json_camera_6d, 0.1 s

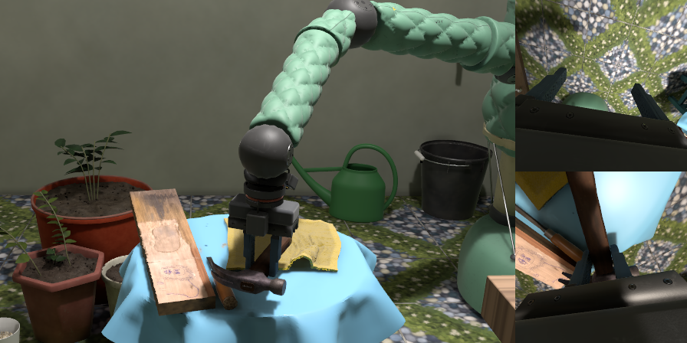R 7 164 1143, -3 94 33, 95 13 -28, 32. L 953 37 1112, -3 94 33, -100 0 -8, 110. Camera 1016, 3 -94 -33
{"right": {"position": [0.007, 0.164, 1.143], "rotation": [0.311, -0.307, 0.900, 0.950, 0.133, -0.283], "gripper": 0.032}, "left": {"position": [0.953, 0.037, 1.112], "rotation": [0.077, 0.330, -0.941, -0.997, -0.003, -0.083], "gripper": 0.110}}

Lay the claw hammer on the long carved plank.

{"right": {"position": [-0.027, 0.146, 1.176], "rotation": [0.221, -0.310, 0.925, 0.975, 0.104, -0.198], "gripper": 0.022}, "left": {"position": [0.954, 0.036, 1.112], "rotation": [0.078, 0.329, -0.941, -0.996, -0.004, -0.084], "gripper": 0.110}}
